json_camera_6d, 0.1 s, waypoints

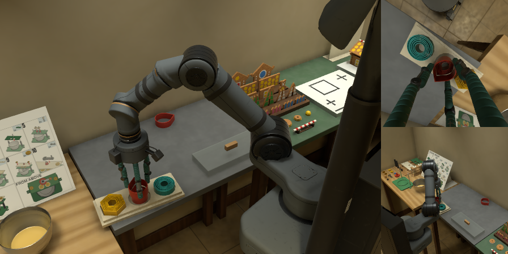R -166 186 1207, 3 80 60, 27 57 -77, 60. Base. Camera 944, -2 -79 -61
{"arm": {"position": [-0.166, 0.186, 1.207], "rotation": [0.962, -0.186, 0.201, 0.272, 0.574, -0.772], "gripper": 0.060}, "base": [0.000, 0.000, 0.000]}

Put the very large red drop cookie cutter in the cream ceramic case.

{"arm": {"position": [-0.166, 0.196, 1.215], "rotation": [0.959, -0.190, 0.209, 0.282, 0.573, -0.770], "gripper": 0.058}, "base": [0.000, 0.000, 0.001]}
